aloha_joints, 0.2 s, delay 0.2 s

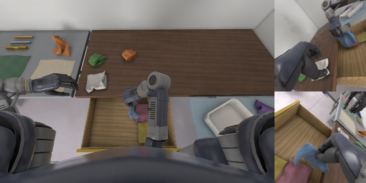R joints 83 -32 -92 112 5 -107 -81, 303 34 845, 0 0 -100, -1 100 0, 0, tips 15 39 126, 20 54 126, 4 50 127, -12 47 122, -28 49 109. L joints 97 35 -58 95 99 -108 -73, 339 320 933, 16 -41 -90, -34 84 -43, 43, tips 15 -18 124, 21 -76 125, 4 -75 125, -12 -76 121, -28 -77 109. Torso joints 572. Base. Head 0 63. Camera 95 2 1413, 45 0 -89, 0 -100 0
[1.694, 0.619, -1.015, 1.661, 1.733, -1.882, -1.282, 0.44, 0.015, -0.018, 0.124, 0.021, -0.076, 0.125, 0.004, -0.075, 0.125, -0.012, -0.076, 0.121, -0.028, -0.077, 0.109, 1.448, -0.559, -1.608, 1.946, 0.088, -1.873, -1.407, 0.00, 0.015, 0.039, 0.126, 0.020, 0.054, 0.126, 0.004, 0.050, 0.127, -0.012, 0.047, 0.122, -0.028, 0.049, 0.109, 0.572, 0.000, 0.000, 0.000, 0.001, 1.101]

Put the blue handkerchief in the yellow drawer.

[1.694, 0.619, -1.015, 1.661, 1.733, -1.882, -1.282, 0.44, 0.015, -0.018, 0.124, 0.021, -0.076, 0.125, 0.004, -0.076, 0.125, -0.012, -0.075, 0.121, -0.028, -0.077, 0.109, 1.400, -0.522, -1.542, 1.909, 0.124, -1.814, -1.429, 0.00, 0.017, 0.062, 0.117, 0.020, 0.040, 0.121, 0.005, 0.041, 0.123, -0.012, 0.047, 0.122, -0.028, 0.049, 0.109, 0.572, 0.000, 0.000, 0.000, 0.000, 1.101]
